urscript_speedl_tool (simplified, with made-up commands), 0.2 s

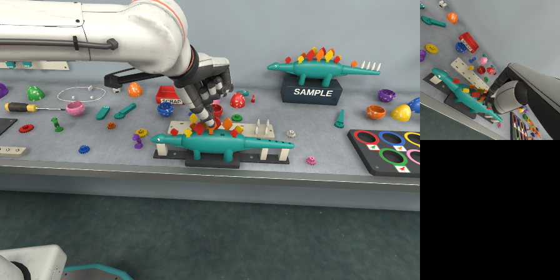R 2 345 489, 34 94 3, 11 -7 99, 0, tips 21 57 176, 24 75 178, 9 64 89, -14 60 80, -31 60 72. Base. Camera 491, 0 65 76, 100 -1 0

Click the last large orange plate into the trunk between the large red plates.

speedl(in_tool([0.007, 0.002, 0.023, 0.00, 0.00, 0.00]), a=5)
rq_move(255)
set_thumb([0.005, 0.001, 0.003])
set_index([0.000, 0.000, 0.000])
set_middle([0.000, 0.000, 0.000])
set_ring([0.000, 0.000, 0.000])
set_little([0.000, 0.000, 0.000])
set_base([0.000, 0.000, 0.00])
